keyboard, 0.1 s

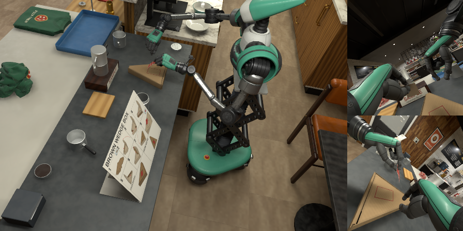R -18 1088 1390, -14 96 -24, -48 -27 -84, 3, tips 15 34 124, 16 60 125, 6 44 75, -10 40 66, -22 39 60. L 3 1056 1269, -75 57 33, 58 81 -8, 0, tips 16 -40 123, 17 -51 125, 7 -45 63, -11 -43 56, -22 -42 51. Base. Camera 2096, 8 77 63, 99 -10 0

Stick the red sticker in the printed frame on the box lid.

R> a2 f2 s3 q2 L> d3 f17 w12
